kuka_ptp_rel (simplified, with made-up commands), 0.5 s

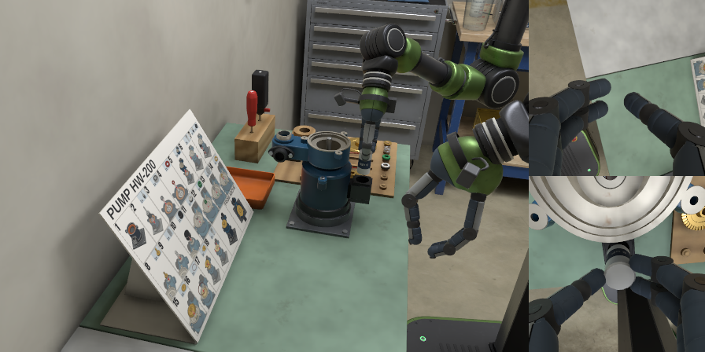R joints -24 1 117 31 -92 132, 428 -4 184, 1 -1 -100, -17 -98 1, 20, tips 0 -18 145, 12 20 146, -12 19 146. L joints 49 -6 138 43 -92 115, 399 457 293, 34 25 -91, 87 -45 20, 13, tips 0 15 145, 12 -14 147, -12 -15 147. Torso joints 723. Base. Camera 590 1042 740, 5 -85 -52, -100 -7 2

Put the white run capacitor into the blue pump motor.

R: PTP_REL {A1 0.05, A2 -0.56, A3 -1.55, A4 0.01, A5 1.78, A6 -1.14}
R: GRIP(5.7)
L: GRIP(12.4)
